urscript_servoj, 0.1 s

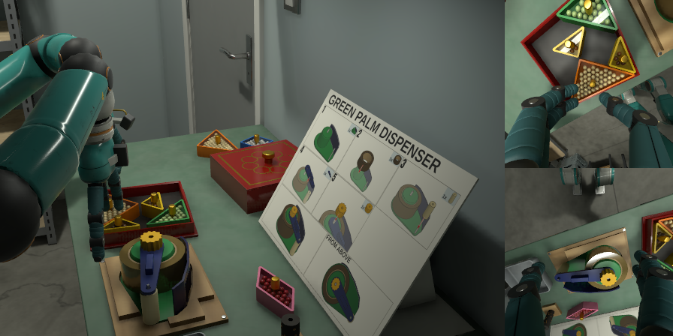R joints 136 45 -72 98 112 -98 -4, 439 2 140, 0 0 -100, 0 100 0, 126, tips 0 -75 146, 12 74 147, -12 74 147. L joints 118 89 -59 128 -70 103 -46, 400 255 114, 6 9 -99, -41 -91 -11, 30, tips 0 24 146, 12 -23 147, -12 -23 147. Torso joints 350. Base. Camera 606 -808 603, 7 90 -42, 100 -8 -1
servoj([2.3746, 0.7842, -1.2592, 1.7141, 1.9529, -1.7021, -0.0727]) # right
rq_move(0) # right
set_thumb([0.000, -0.075, 0.146]) # right
set_index([0.012, 0.074, 0.147]) # right
set_middle([-0.012, 0.074, 0.147]) # right
servoj([2.0511, 1.5595, -1.0345, 2.2282, -1.2226, 1.7999, -0.8014]) # left
rq_move(195) # left
set_thumb([0.000, 0.024, 0.146]) # left
set_index([0.012, -0.023, 0.147]) # left
set_middle([-0.012, -0.023, 0.147]) # left
set_torso([0.350])
set_base([0.000, 0.000, 0.0000])

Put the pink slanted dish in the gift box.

servoj([2.3749, 0.7820, -1.2598, 1.7117, 1.9527, -1.7026, -0.0733]) # right
servoj([2.0496, 1.5613, -1.0347, 2.2274, -1.2232, 1.7987, -0.8040]) # left
rq_move(194) # left
set_base([0.006, 0.017, 0.0018])
